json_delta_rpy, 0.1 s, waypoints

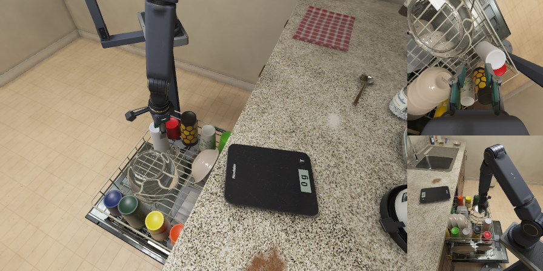R 426 -116 798, -9 -13 -99, -98 -15 11, 40. Camera 913 -121 1414, -54 20 -82, 33 95 1

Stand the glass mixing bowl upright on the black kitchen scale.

{"arm": {"position": {"x": 15.3, "y": 23.2, "z": -23.0}, "rotation": {"roll": -0.1, "pitch": -4.8, "yaw": 20.2}}}
